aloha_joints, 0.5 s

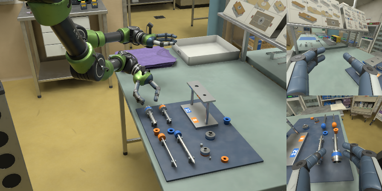R joints -42 25 52 -65 -98 -142, 483 -79 81, -24 -83 -50, -96 28 0, 41, tips 0 -30 145, 12 29 147, -12 29 147. L joints 9 28 56 90 -93 -6, 733 103 242, 72 -70 0, -70 -72 0, 45, tips 0 32 145, 12 -31 146, -12 -31 146. Torso joints 739. Base. Camera -81 -1025 735, 43 75 -50, 86 -51 -2
[0.160, 0.489, 0.976, 1.564, -1.629, -0.111, 0.36, 0.000, 0.032, 0.145, 0.012, -0.031, 0.146, -0.012, -0.031, 0.146, -0.733, 0.437, 0.909, -1.133, -1.702, -2.483, 0.33, 0.000, -0.030, 0.145, 0.012, 0.029, 0.147, -0.012, 0.029, 0.147, 0.739, 0.000, 0.000, 0.000]

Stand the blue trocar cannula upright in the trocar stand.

[0.160, 0.490, 0.975, 1.564, -1.629, -0.112, 0.36, 0.000, 0.031, 0.146, 0.012, -0.031, 0.146, -0.012, -0.031, 0.146, -0.735, 0.442, 0.857, -1.123, -1.687, -2.428, 0.33, 0.000, -0.030, 0.145, 0.012, 0.029, 0.147, -0.012, 0.029, 0.147, 0.738, 0.000, 0.000, 0.000]
